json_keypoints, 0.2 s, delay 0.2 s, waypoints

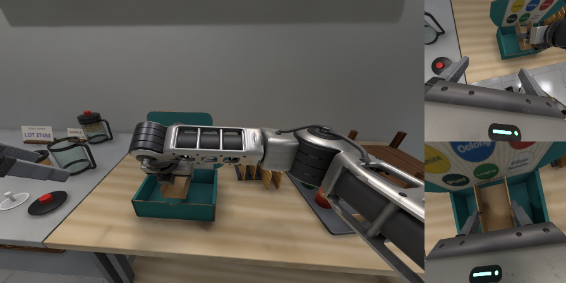R 493 76 101, 53 -8 -84, -14 -99 1, 64. L 380 294 237, 55 -32 -77, -50 -86 0, 110. Base. Camera 131 -5 418, 87 -5 -49, -5 -100 0
{"right": {"points": [428.8, 85.1, 202.5, 498.2, 117.6, 101.0, 486.8, 34.1, 101.4]}, "left": {"points": [313.8, 332.8, 328.8, 347.6, 237.9, 236.7, 413.1, 350.3, 236.8]}, "base": [0.0, 0.0, 0.000]}

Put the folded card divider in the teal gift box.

{"right": {"points": [428.8, 84.6, 157.5, 497.9, 116.5, 56.1, 487.1, 35.2, 56.4]}, "left": {"points": [313.6, 332.7, 329.0, 347.7, 238.0, 236.9, 413.1, 350.3, 237.3]}, "base": [-0.1, 0.0, 0.000]}
